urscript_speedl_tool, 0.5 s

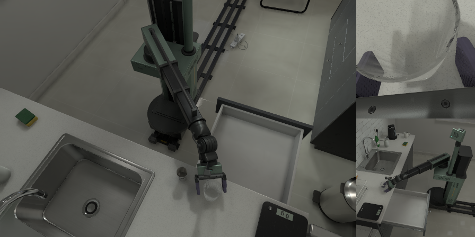R 72 911 199, 6 53 -85, -100 0 -7, 94. Camera 1872, -6 86 51, 100 7 0

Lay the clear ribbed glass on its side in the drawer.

speedl(in_tool([0.001, 0.000, 0.001, 0.00, 0.00, 0.00]), a=5)
rq_move(114)
